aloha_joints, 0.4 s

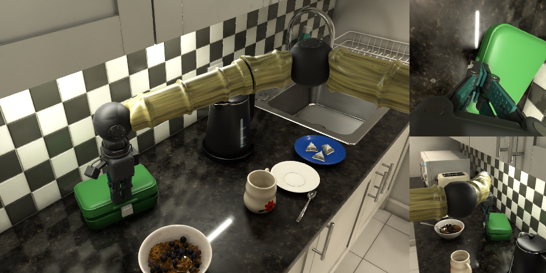R joints 90 49 79 68 89 78 -10, 906 -492 98, 7 -7 -100, 49 -86 9, 0. Torso joints 772. Camera 724 210 751, -4 -82 -56, -100 5 0
[1.577, 0.863, 1.375, 1.194, 1.560, 1.359, -0.181, 0.00, 0.772]

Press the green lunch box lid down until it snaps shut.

[1.542, 0.853, 1.374, 1.164, 1.578, 1.335, -0.206, 0.04, 0.771]
